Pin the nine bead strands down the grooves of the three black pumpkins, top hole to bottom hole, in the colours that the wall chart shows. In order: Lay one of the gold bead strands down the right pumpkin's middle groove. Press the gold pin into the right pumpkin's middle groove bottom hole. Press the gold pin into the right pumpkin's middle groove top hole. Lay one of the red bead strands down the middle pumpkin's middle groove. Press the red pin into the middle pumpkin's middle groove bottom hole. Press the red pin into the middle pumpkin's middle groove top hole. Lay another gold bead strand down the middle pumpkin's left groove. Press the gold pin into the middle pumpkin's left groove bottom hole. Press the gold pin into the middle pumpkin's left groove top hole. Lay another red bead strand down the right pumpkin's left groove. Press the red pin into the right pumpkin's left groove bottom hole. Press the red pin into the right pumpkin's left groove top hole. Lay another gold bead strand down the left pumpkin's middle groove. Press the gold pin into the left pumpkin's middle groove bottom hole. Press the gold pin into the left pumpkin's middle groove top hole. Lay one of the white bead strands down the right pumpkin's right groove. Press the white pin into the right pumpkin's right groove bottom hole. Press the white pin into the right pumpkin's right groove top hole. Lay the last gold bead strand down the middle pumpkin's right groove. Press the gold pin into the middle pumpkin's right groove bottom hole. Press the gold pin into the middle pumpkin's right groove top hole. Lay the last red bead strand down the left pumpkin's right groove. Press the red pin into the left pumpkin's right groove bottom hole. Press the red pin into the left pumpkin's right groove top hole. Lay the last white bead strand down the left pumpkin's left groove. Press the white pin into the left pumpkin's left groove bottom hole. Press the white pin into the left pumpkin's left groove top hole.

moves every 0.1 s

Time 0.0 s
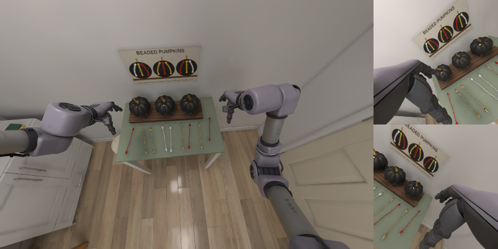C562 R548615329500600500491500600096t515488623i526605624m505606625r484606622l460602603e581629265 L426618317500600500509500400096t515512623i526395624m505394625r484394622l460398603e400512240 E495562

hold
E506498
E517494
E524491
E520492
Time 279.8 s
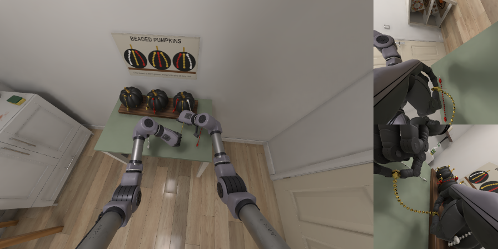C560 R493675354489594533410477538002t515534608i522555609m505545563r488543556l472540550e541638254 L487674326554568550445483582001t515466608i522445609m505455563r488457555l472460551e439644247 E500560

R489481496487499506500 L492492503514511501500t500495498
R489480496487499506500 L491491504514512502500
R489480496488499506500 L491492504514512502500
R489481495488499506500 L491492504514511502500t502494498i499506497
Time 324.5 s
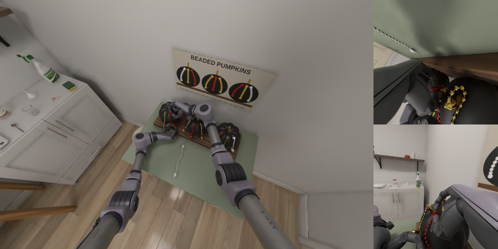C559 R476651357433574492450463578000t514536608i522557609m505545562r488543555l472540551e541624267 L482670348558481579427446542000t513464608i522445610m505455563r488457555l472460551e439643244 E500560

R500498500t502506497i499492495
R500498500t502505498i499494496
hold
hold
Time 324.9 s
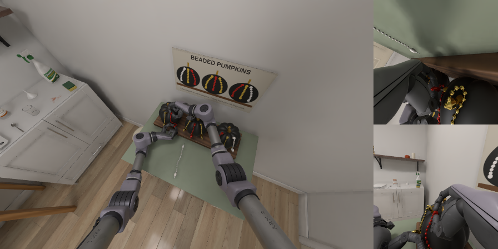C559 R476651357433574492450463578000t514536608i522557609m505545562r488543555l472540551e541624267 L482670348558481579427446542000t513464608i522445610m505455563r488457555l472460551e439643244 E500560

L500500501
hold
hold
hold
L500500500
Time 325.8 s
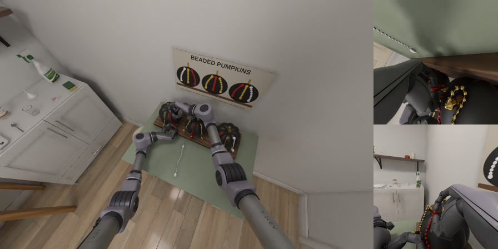C559 R476651357433574492450463578001t514536608i522557609m505545562r488543555l472540551e541624267 L482670348558481579427446541000t513464608i522445610m505455563r488457555l472460551e439643244 E500560

Rt501502499i500497498 Lt504488494i499512492m500500501r500501501l500500501
Rt500499500i500500501 Lt503496498i500503497m500501505r500502504l500501504
Ri500501500 Lt503505500i501493499m500502508r500504507l501502506
Ri500501500 Lt502507500i501491500m500500506r500501506l500501505
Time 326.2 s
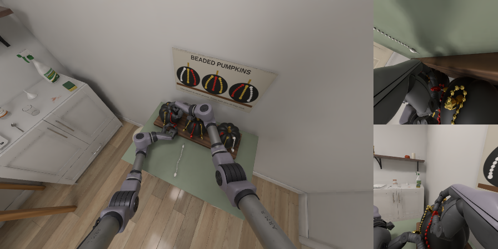C559 R476650357433574492450463578002t514534608i522558610m505545562r488543555l472540551e541624267 L482670348558481579427446541001t514466608i522443609m505457568r488459559l473461554e439643244 E500560

Rt500499499i500501499 Lt502507501i501490501m500500506r500501506l500501504
Rt500498500i500502500 Lt501505501i501495501m500500504r500500504l500501503
Rt501494500i501506500m500500501r500499501l500500501 Lt500501500i500499500
Rm500499505r500498505l500499504 Li500501500
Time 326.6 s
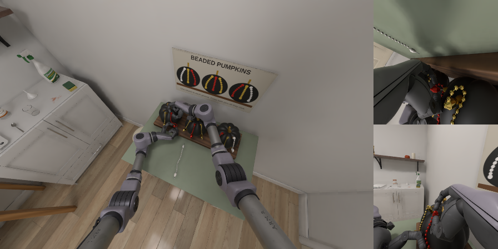C559 R476650357433574492450463578006t514532608i522561609m505545563r488543556l472540551e541624267 L482670348558481579427446541012t516473609i523435610m505457574r489460565l473462559e439643244 E500560

Rm500499506r500497506 Lr500500501
Ri500501500m500500506r500498507l500499504
R500499500502499499500m500500506r500499505l500499504 L500499499499498499500
R501498500504497497500m500500505r500500504l500499504 L500499499497496498500
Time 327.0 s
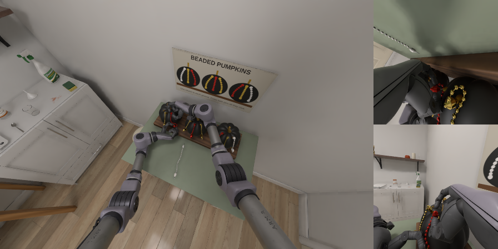C559 R476650357433574493450463578011t515528608i523565610m505544569r489540563l473539555e541624267 L482670348558481579426446541011t515472608i522435610m505457574r489460566l473462559e439644243 E500560

R502497499507495495500t501500500m500499504l500499503 L500499496494493497500
R503495498510492492500l500499502 L501497494491489495500
R502493497512491490500m500500501r500500501 L502497491490487494500
R502491498513491490500 L502497490490487494500
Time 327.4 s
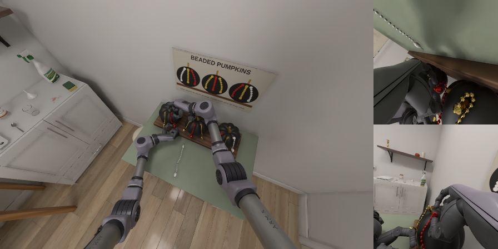C559 R478648357443582498437458566011t516528608i522565609m505543574r489540566l473537559e541623268 L482669346543489589417457535011t515472608i522435610m505457574r489460566l473462559e441648234 E500560

R502493499512490491500 L500497493490487494500
R503494501513490490500 L499497496490486494500
R505495503513490490500 L498497498490486494500
R506496504513490490500 L497496499490487494500
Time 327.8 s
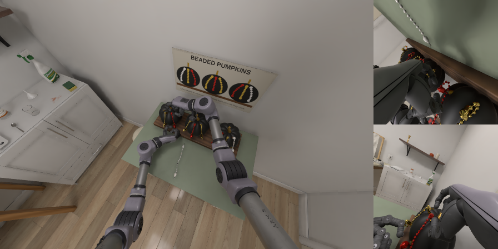C559 R480646357455589507423457547011t516528608i523565609m505544574r489540566l473537559e541621270 L480668344523501597407469522011t515472608i522435610m505457574r489460566l473462559e445651225 E500560

R507497505512490490500 L496496500490487494500
R507497506512491490500 L496496500490487494500
R507497506513491490500 L497495500490487495500
R507498507513490490500 L496495501490486495500
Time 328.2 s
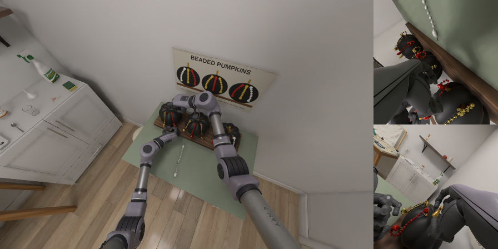C559 R483645360468593520411463527011t516528608i522565609m505544574r489540566l473537559e542618272 L478667345504515599402480507011t515472608i522435610m505457574r489460566l473462559e447651221 E500560

R507500508512490491500 L496496501490487494500
R507504510512491490500 L498497501490487494500
R505507512513491490500 L499499501490487494500
R504509513513490490500 L499500500490487494500
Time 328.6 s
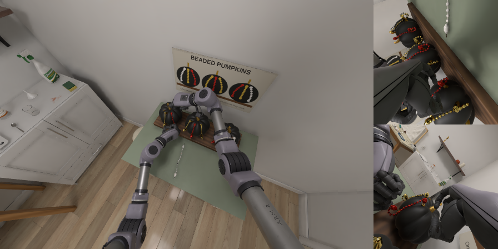C559 R486646365477591533404474507011t516528608i523565609m505544574r489540566l473537559e543614276 L476666345486530594401488489011t515472608i522435610m505457574r489460566l473462559e448652220 E500560

R503510513513490490500 L499500500491489495500
R502509511513491490500 L500500500493491496500
R500506507511492492500 L500500500496495497500
R500503504508494494500
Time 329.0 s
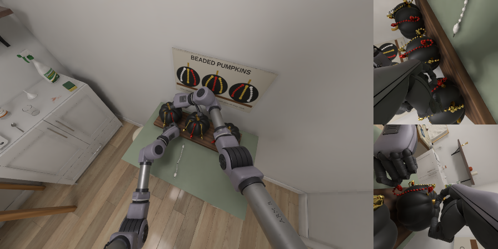C559 R488650370484587547401488489011t516528608i522565609m505544574r489540566l473537559e542609278 L476667345476540588403492477011t515472608i522435610m505457574r489460566l473462559e450652221 E500560

R499503502505496496500
R499506500 L500500500500500500500
R500508499 L500501501
R501509498 L499502504
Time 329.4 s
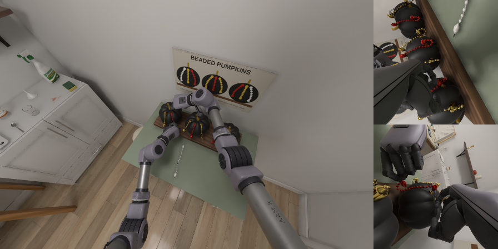C559 R487652371485585551401492485011t516528608i522565609m505544574r489540566l473537559e542608279 L476667345476541588403492477011t515472608i522435610m505457574r489460566l473462559e450651221 E500560

R501507498 L499502506
R501504499 L499502507
L499502508
R500502500 L498503508i500498502
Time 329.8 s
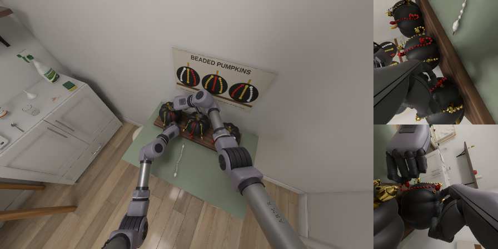C559 R488654370485585551401492485011t516528608i522564609m505544574r489540566l473537559e542609278 L476668347476541588403493477009t515472608i522438607m505457574r489460566l473462559e449651223 E500560

R500502500i500500501 L498503508i500496503
L497503509i500495505
L497502507
Ri500501502 L497502506i500494506
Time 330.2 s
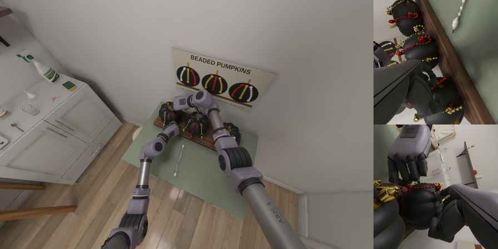C559 R488654370485585551401492485011t516528608i522564609m505544574r489540566l473537559e542609278 L475668348477541588403493478009t515472608i522438606m505457574r489460566l473462559e449651225 E500560

R500500502 L498501503i500493506
R500497503 L498498498i500493507
R499489500i500502502 L501495490i500492506
R496477495 L504492482
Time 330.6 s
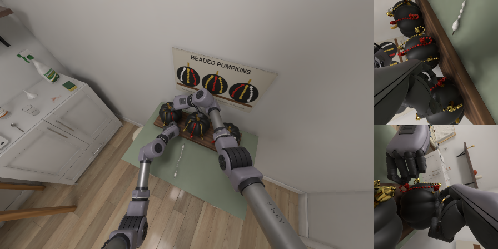C559 R487652370485585551401492485011t516528608i522565611m505544574r489540566l473537559e542610278 L475667346476541588403493477012t515472608i523433612m505457574r489460566l473462559e449651222 E500560

R492477485i500500499 L505491479i500498500
R489484474 L504493483i500503497
R489495473500500500500 L502496491i500505496
R491503479
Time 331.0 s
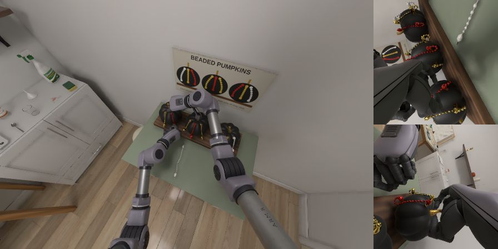C559 R484645362485585551401492485011t516528608i522565610m505544574r489540566l473537559e538620270 L477664339476541588403492477012t515472608i523433611m505457574r489460566l473462559e452652215 E500560

R495506489 Li500502499
hold
L500500500
hold
hold
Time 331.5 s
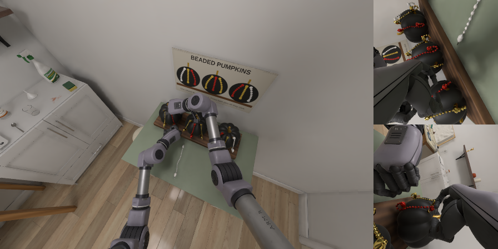C559 R482646358485585551401492485011t516528608i522565610m505544574r489540566l473537559e537622267 L477664339476540588403492477010t515472608i522435610m505457574r489460566l473462559e452652215 E500560

R500502501
R499505502500500499500
R498507503
R498506503
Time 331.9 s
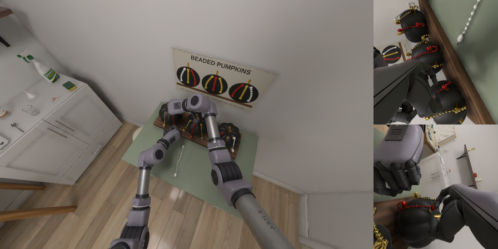C559 R482648359486585551401493485011t516528608i522564609m505544574r489540566l473537559e537622268 L477664339476540588403492477010t515472608i522435610m505457574r489460566l473462559e452652215 E500560

R499506503
R499507503i500502502
R499508503i500503503
R500508503i500504504
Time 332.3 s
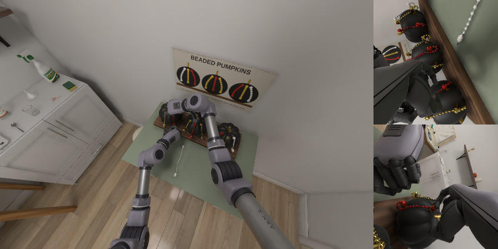C559 R481649360485585551401492485010t516528608i522562607m505544574r489540566l473537559e537621269 L477664339476540588403492477010t515472608i522435610m505457574r489460566l473462559e452652215 E500560

R500509503i500504505
R500508503i500504504
Ri501505505
hold
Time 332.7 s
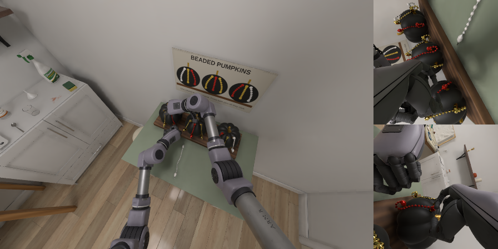C559 R480649360485585551402492485009t516528608i522562607m505544574r489540566l473537559e537620269 L477664339476540588403492477010t515472608i522435610m505457574r489460566l473462559e452652215 E500560

Ri501507506
hold
R501505501i501508506
R503501498i501508507
R504495495i501508506
